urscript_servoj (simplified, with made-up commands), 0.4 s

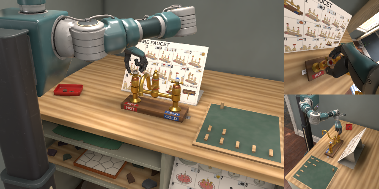R joints 96 45 -108 119 58 -100 127, 497 -181 1052, 0 0 -100, 60 -80 0, 40, tips 15 20 124, 23 75 126, 6 75 125, -10 41 63, -22 40 57. Torso joints 803. Base. Camera -636 -498 1512, 87 22 -45, 25 -97 2
servoj([1.6767, 0.7932, -1.8763, 2.0784, 1.0095, -1.7379, 2.2234])
rq_move(150)
set_thumb([0.015, 0.020, 0.124])
set_index([0.023, 0.075, 0.126])
set_middle([0.006, 0.075, 0.125])
set_ring([-0.010, 0.041, 0.063])
set_little([-0.022, 0.040, 0.057])
set_torso([0.803])
set_base([0.000, 0.000, 0.0000])

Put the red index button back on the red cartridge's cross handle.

servoj([1.7554, 0.8096, -1.8142, 2.1059, 1.1020, -1.8050, 2.1811])
rq_move(148)
set_middle([0.007, 0.075, 0.125])
set_ring([-0.010, 0.041, 0.065])
set_little([-0.021, 0.040, 0.059])
set_base([0.000, 0.000, -0.0001])
